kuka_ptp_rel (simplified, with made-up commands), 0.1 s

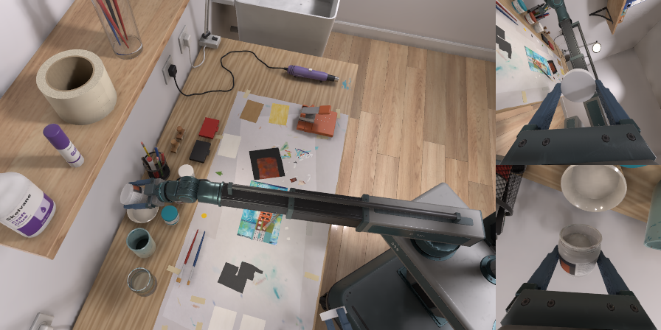R joints 38 189 180 1 -27 -9, 822 -777 136, 70 -54 -46, 56 82 -13, 66. L joints -9 59 43 90 -96 165, 487 -140 248, -26 -97 0, -25 7 97, 66. Torso joints 519. Camera 741 -158 1252, -25 -41 -88, -87 50 1

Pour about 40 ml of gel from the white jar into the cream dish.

R: PTP_REL {A1 -0.06, A2 -0.3, A3 -0.2, A4 -0.47, A5 0.26, A6 2.30}
R: GRIP(56.2)
L: GRIP(55.6)
